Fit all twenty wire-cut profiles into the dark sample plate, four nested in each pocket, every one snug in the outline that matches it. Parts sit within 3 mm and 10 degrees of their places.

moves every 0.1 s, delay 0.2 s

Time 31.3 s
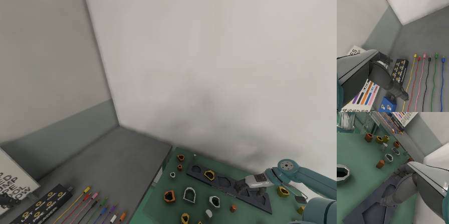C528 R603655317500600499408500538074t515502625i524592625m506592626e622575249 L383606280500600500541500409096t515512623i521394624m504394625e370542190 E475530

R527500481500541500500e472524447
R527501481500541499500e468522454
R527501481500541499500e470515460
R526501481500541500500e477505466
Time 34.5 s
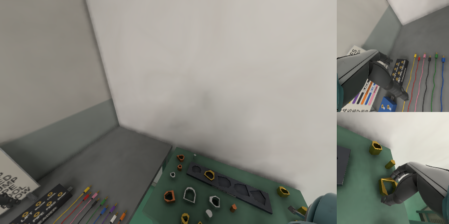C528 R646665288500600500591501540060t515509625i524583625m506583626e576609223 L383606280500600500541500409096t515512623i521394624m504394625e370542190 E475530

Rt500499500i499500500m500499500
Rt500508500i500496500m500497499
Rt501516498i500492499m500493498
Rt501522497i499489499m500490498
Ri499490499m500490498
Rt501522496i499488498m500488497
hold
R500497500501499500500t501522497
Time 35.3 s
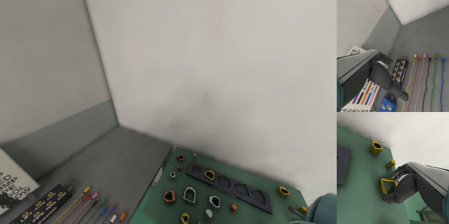C528 R646665287500600500591501540053t515512624i524580625m506580625e576609223 L383606280500600500541500409096t515512623i521394624m504394625e370542190 E475530

R499493501501498500500
R498488503500493500500
R495486506500486500500
R492486509500477500500
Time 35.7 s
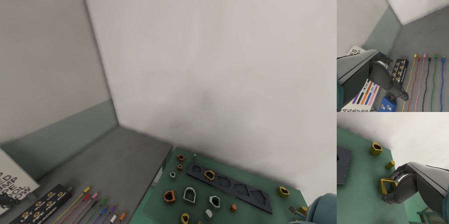C528 R646663288499600500590500545053t515512624i524579625m507579625e577608222 L383606280500600500541500409096t515512623i521394624m504394625e370542190 E475530

R488489512500469500500
R486493514500464500500
R486497515500462500500e537469490
R486499515500461500500e540467498
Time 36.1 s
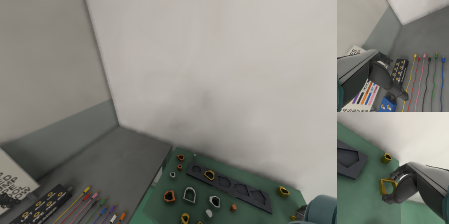C528 R642659292500600500569500572052t515512624i524579625m507579625e584602216 L383606280500600500541500409096t515512623i521394624m504394625e370542190 E475530

R486500515500461500500e536473506
R486500514500461501500e527484514
R486499515500461501500e522492520
R486498517501461500500
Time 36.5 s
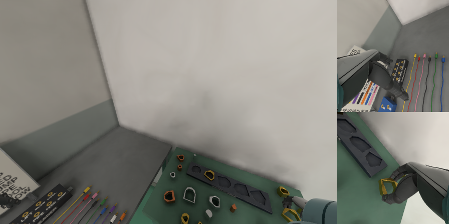C528 R636659299500600499513501599052t515512624i524579625m507579625e602589216 L383606280500600500541500409096t515512623i521394624m504394625e370542190 E475530

R486499516501461500500
R486499516500461500500
R486499515500461500500
R485499516500461500500
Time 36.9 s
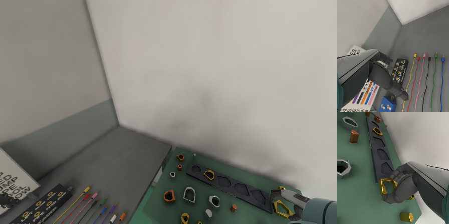C528 R630658306500600500458500591052t515512624i524579625m507579625e610587227 L383606280500600500541500409096t515512623i521394624m504394625e370542190 E475530

R485500515500461500500
R486499516500461500500
R486499515500461500500
R487499515500464499500t502523496i499489499m499489498
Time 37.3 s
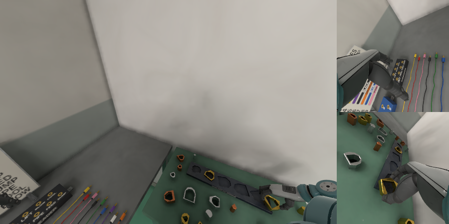C528 R624659312500600501419500559052t515512624i524579625m507579625e614587240 L383606280500600500541500409096t515512623i521394624m504394625e370542190 E475530

R489499513499468499500
R491499510499474499500
R494499507500482500500
R496499504500489500500
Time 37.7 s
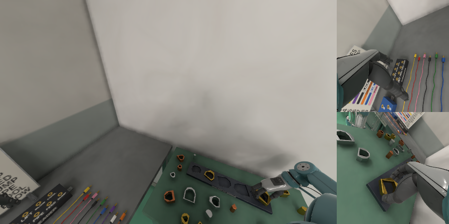C528 R619658318500600500400500509052t515512624i524580625m506580625e617584260 L383606280500600500541500409096t515512623i521394624m504394625e370542190 E475530

R497499502500494500500
R498499501500497500500
hold
hold
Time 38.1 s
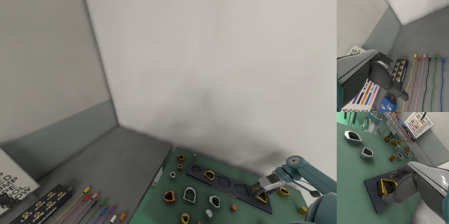C528 R618658319500600500400500497052t516512624i524580625m506580625e617584264 L383606280500600500541500409096t515512623i521394624m504394625e370542190 E475530

R500500500
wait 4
R500503500500499500500
R501506500
R501506500
R500505500
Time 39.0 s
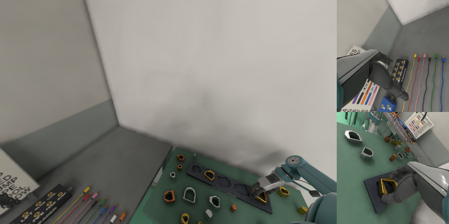C528 R618659319500600500400500496052t516512624i524580625m506580625e616585265 L383606280500600500541500409096t515512623i521394624m504394625e370542190 E475530

R499503500501499500500
hold
R500500499500500500500
R501501499500501500500
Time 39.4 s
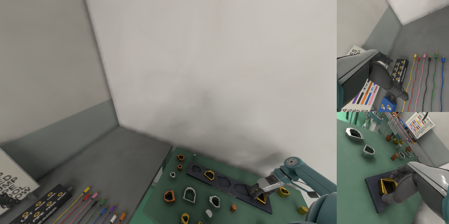C528 R617661319500600501400500495052t516512624i524580625m506580625e616585266 L383606280500600500541500409096t515512623i521394624m504394625e370542190 E475530

hold
R501501500
R500501501500499500500
hold
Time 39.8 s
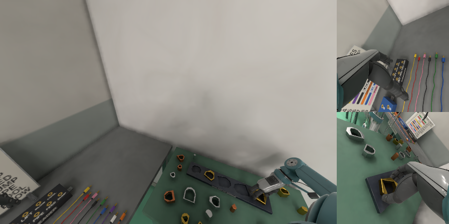C528 R618662319500600501400500496052t516512624i524580625m506580625e615586266 L383606280500600500541500409096t515512623i521394624m504394625e370542190 E475530

hold
R499500500500501500500
R499501499
R500501499
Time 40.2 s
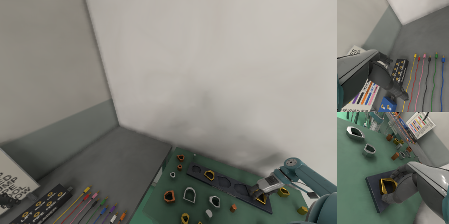C528 R618662319500600501400500495052t516512624i524580625m506580625e615586266 L383606280500600500541500409096t515512623i521394624m504394625e370542190 E475530

hold
R500500500
hold
R500500500
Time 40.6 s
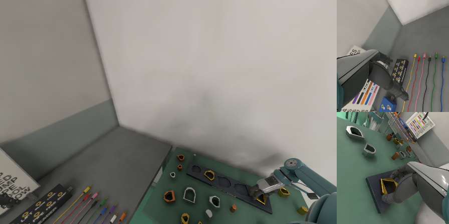C528 R618663319500600501400500496052t516512624i524580625m506580625e615586266 L383606280500600500541500409096t515512623i521394624m504394625e370542190 E475530

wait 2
Rt500511499i500494500m500494499
Rt501500500i500499500m500499500
Rt500499500i500501500m500501500
Rt500499500i500502500m500502500
Rt500499500i500503500m500503500
Rt500498500i500503500m500503500
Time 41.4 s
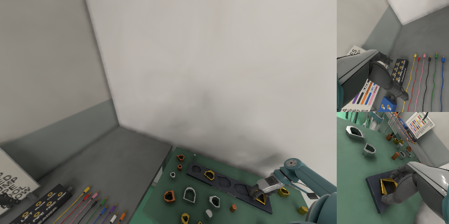C528 R618663319500600501400500496055t516510624i524580626m506580626e615586266 L383606280500600500541500409096t515512623i521394624m504394625e370542190 E475530

Rt500496500i500506500m500506500
Rt500497500i500504500
Rm500503500
R500497500t499496500i500504500m500505500
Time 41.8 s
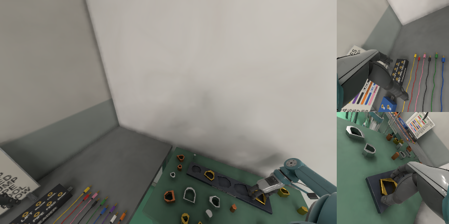C528 R618663319500600501400500496064t516507624i524586626m506585625e615586266 L383606280500600500541500409096t515512623i521394624m504394625e370542190 E475530

R500492500i500505500
R501487495500498500500
R502485486500496500500
R504486474500492500500
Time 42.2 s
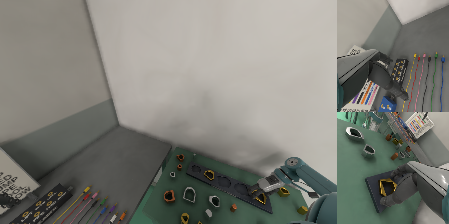C528 R618661319500600501400500496072t515503625i524591626m506591626e616585265 L383606280500600500541500409096t515512623i521394624m504394625e370542190 E475530

R507490460499489500500e511487470
R509495449499486500500e509486465
R510498443499484500500
R510500441500483500500
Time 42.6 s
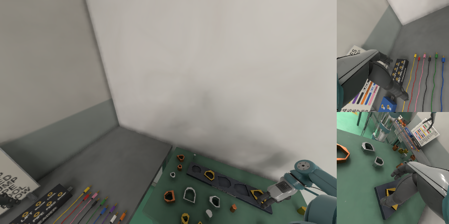C528 R620655303500600501402500480074t515503625i524591626m506591625e620580252 L383606280500600500541500409096t515512623i521394624m504394625e370542190 E475530

R510501440499483500500e497495460
R509502444499484500500e494497463
R508503451499486500500e494497469
R507504461499489500500e493499476
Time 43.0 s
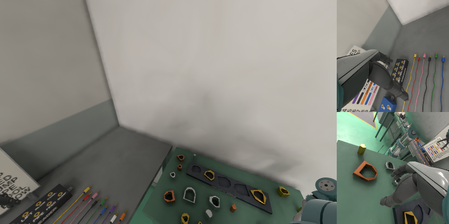C528 R624655278500600501409501457074t515503624i524591626m506591625e619577235 L383606280500600500541500409096t515512623i521394624m504394625e370542190 E475530

R505505472499492500500e492504484
R503505483499495500500
R501505491500497500500
R501504496
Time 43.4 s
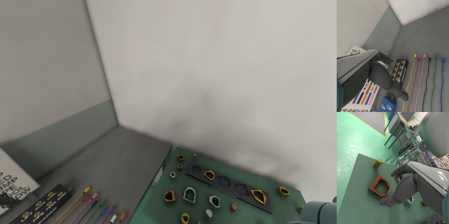C528 R626657266500600500415500447074t515503625i524591626m506591625e617577228 L383606280500600500541500409096t515512623i521394624m504394625e370542190 E475530

hold
hold
hold
R502507497t500502500i500498500m500497500
R504514494t500505500i500496500m500495500
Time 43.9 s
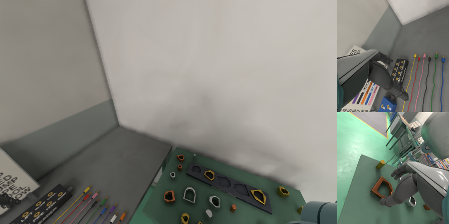C528 R626658265500600500416500445074t515503624i524591626m506591625e616578227 L383606280500600500541500409096t515512623i521394624m504394625e370542190 E475530

R504517494499500500500i500496500
R502515497t500504500i500496500m500495500
R501509499t500504500i500496500m500495500
Rt500504500i500496500m500495500
